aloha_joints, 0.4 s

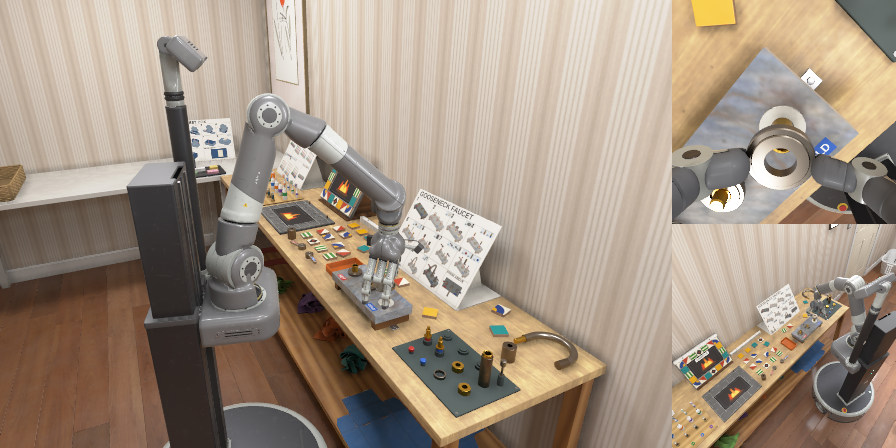R joints -41 14 -37 121 -3 56 107, 490 55 124, 0 0 -100, -58 -82 0, 41, tips 0 -36 159, 30 94 176, 0 29 160, -30 94 176. Torso joints 622. Base. Camera 159 -1099 822, 14 91 -39, 99 -16 -1
[-0.709, 0.252, -0.647, 2.111, -0.052, 0.979, 1.864, 0.27, 0.000, -0.036, 0.159, 0.030, 0.094, 0.176, 0.000, 0.029, 0.160, -0.030, 0.094, 0.176, 0.622, 0.000, 0.000, 0.000]

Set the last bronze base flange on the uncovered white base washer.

[-0.699, 0.260, -0.639, 2.128, -0.024, 0.940, 1.851, 0.17, 0.000, -0.025, 0.155, 0.030, 0.094, 0.176, 0.000, 0.012, 0.152, -0.030, 0.094, 0.176, 0.622, 0.000, 0.000, 0.000]
